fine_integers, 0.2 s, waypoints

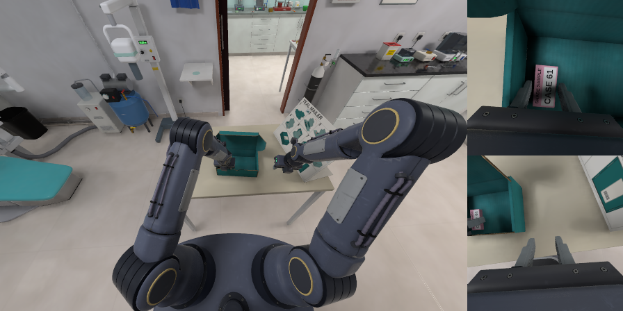R 481 -229 146, 34 12 -93, -5 -99 -14, 36. L 574 44 21, 34 -2 -94, -7 -100 0, 48. Base. Head 0 52. Camera 49 -1 791, 62 0 -78, 0 -100 0
48129,-22851,14562,-29641,1097,-5204,3616,57361,4352,2053,30797,-1073,5455,4787,0,0,0,-11,8999

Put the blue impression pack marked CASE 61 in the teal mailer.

48123,-22848,14566,-29647,1095,-5204,3616,56775,4394,5464,30796,-1073,5453,4787,0,9,-2,1,9000
